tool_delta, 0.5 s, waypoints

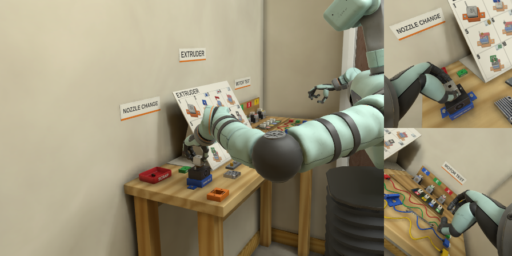R 592 273 1696, -43 90 7, -79 -41 45, 12, tips 15 22 91, 15 56 92, 5 37 62. L 8 322 1014, 16 89 43, 85 10 -52, 21, tips 13 -22 104, 17 -55 105, 3 -56 105. Base. Camera 404, -1 22 98, 100 4 0

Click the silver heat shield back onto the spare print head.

R500501501500500500499t499498501i500500500m500499501 L496501509493509495486t501480494i500513496m500505498 B500500500
